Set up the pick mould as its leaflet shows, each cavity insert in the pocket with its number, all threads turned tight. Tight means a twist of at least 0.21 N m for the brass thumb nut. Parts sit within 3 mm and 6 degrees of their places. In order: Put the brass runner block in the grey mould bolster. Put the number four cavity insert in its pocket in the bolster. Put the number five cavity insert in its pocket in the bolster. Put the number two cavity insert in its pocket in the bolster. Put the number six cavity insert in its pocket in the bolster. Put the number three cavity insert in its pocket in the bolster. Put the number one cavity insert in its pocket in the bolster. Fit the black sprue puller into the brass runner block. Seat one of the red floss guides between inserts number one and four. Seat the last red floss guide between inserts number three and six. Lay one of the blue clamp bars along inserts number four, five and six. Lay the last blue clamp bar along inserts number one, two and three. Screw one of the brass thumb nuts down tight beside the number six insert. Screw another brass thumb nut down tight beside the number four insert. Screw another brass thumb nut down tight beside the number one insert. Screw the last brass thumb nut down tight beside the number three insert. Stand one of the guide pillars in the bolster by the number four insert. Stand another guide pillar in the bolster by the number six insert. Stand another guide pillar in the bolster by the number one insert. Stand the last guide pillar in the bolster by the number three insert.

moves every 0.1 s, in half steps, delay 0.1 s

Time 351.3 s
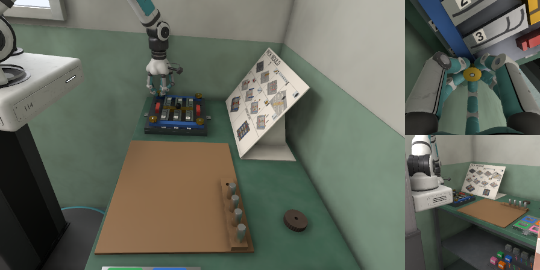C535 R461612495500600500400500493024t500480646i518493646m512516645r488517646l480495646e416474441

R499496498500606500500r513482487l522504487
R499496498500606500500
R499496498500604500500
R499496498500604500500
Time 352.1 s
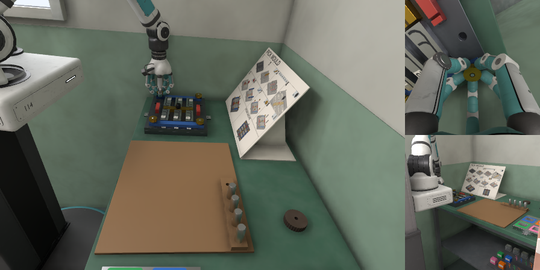C535 R461612495500600500492500600024t500480645i518494646m512516645r488516646l481495645e416474441

R498496497500606500500
R498496497500606500500
R498496497500604500500
R498496497500604500500
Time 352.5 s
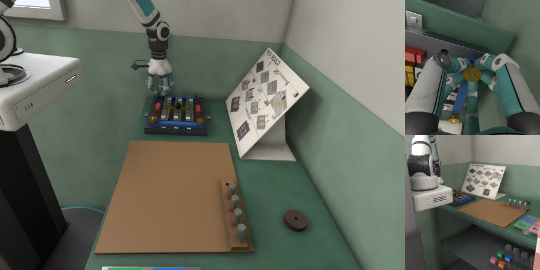C535 R461612495500600500565500576024t500480645i518494646m512516645r488516646l481495645e416474441

R498496497500600500500
R498496497500584500500i481507488m486485488r512482487l521502488
R498496497500564500500
R498496497500534500500
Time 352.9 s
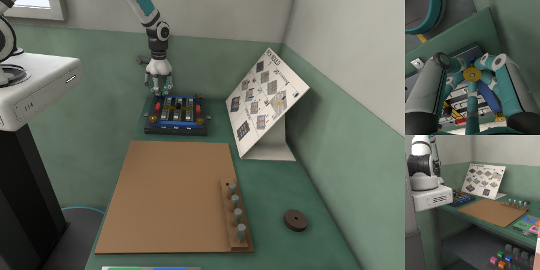C535 R461612495500600500599500514024t500480645i518494646m512516645r488516646l481494645e416474442

hold
hold
Rt500513493i482507489m487486489r512484489l519503489
R498494497500496500500t500506497i492503496m494494496r505493496l509501496
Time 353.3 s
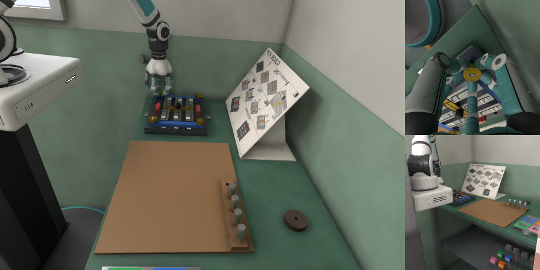C535 R461612495500600500600500499024t500480646i518494646m512516645r488516645l481494645e416474442

R498494497500492500500t500499500i500499500m500500501r500499500l500500501
R498496497500484500500m501500500r500501500l499500500
R498496497500464500500i500500499m500500499r500501500
R498498497500442500500t500500499i500500499m500500499r500501499l499500499
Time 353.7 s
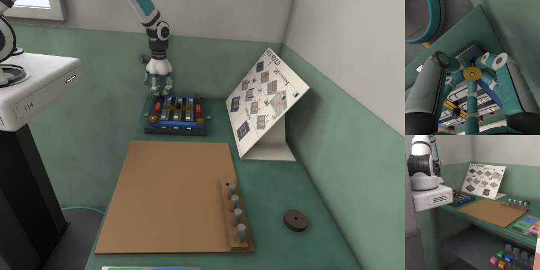C535 R461612495500600500600500508028t500478646i521493647m513517646r487517646l479493646e416474441

R498498497500420500500t500499499i501499499m501501499r499501499l498499499
R496498498500404500500t500497500i501499500m502502500r499502500
R497498500500398500500t500498500i501499499r499502500
R499498498500396500500
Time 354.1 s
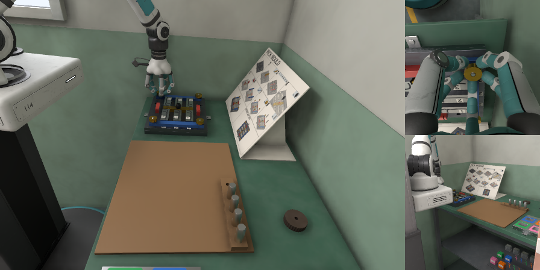C535 R461612495500600500576500565031t500476645i522493646m514519645r486519646l478493645e416474441

R499498498500394500500i501499500l499500501
R499498498500394500500t500499501i502499501r499501501l498500501
R497498500500396500500t500498501m501501501r499501501
R499498498500396500500i502500501r499501501l498499501
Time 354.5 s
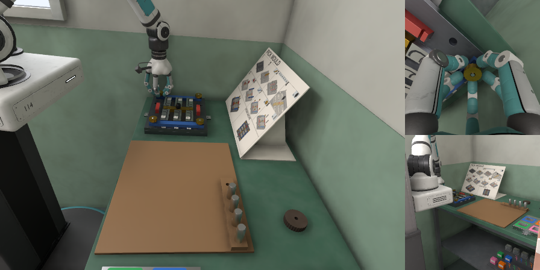C535 R461612495500600500507500600034t500475646i523492646m515520646r485520646l477493646e416474441

R499498498500396500500m501501501
R499498498500396500500m500501500r499501500
R497496500500396500500m500501500
R496496498500396500500
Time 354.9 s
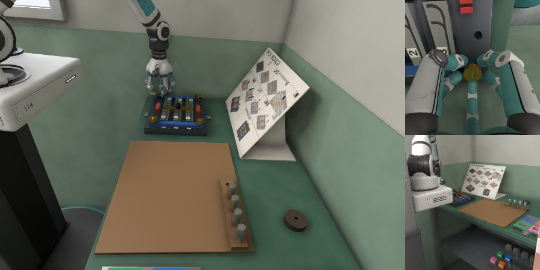C535 R461612495500600500435500576036t500474646i525492646m515521646r485521647l475492647e416474441

R499498498502396499500
R499498498502394499500
R499498498500394500500
R498498497500396500500
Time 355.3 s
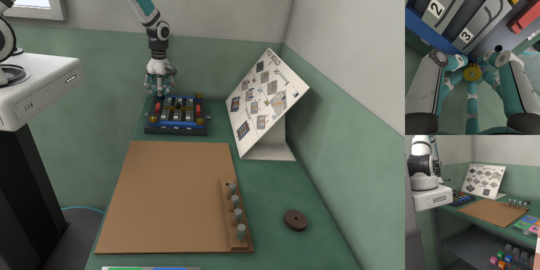C535 R461611495500600500400500507037t500474646i525492646m515521646r484521647l475492647e416474441

R498498497500402500500
R499498498500416500500
R499498498500436500500
R499498498500466500500
